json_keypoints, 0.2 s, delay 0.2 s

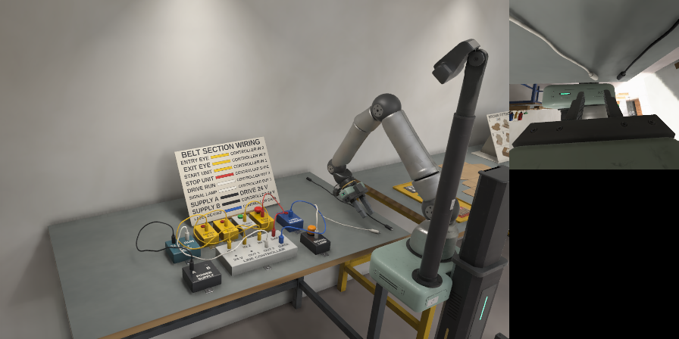R 326 28 70, -77 -14 -62, 18 -98 0, 36. Base. Camera -738 1179 882, 79 -47 -39, -50 -87 3
{"arm": {"points": [418.5, 44.2, 144.5, 321.0, 55.1, 69.9, 330.9, 0.3, 69.9]}, "base": [0.0, 0.0, 0.000]}

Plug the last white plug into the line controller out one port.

{"arm": {"points": [373.5, 72.0, 117.2, 280.4, 43.5, 43.4, 303.7, 4.2, 43.4]}, "base": [0.0, 0.2, 0.000]}
